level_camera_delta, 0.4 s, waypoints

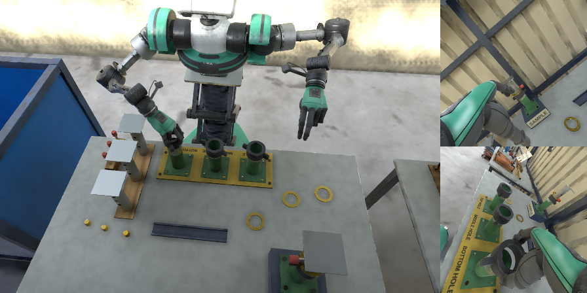R -205 853 663, 0 100 -1, 87 0 -49, 67, tips 16 5 125, 24 88 126, 6 86 125, -10 43 56, -22 41 51. L 256 682 558, -11 88 -47, 21 48 85, 95, tips 15 8 124, 23 -102 126, 6 -102 125, -10 -40 66, -22 -39 59. Base. Camera 1074, -1 81 58, 100 1 0

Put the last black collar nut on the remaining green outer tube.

R500512498500500499485t503541493i498479498m500479496r500500500l501500501 L500500500500500500499t501500500i500500500m499500500r500500500l500500500 B500500500
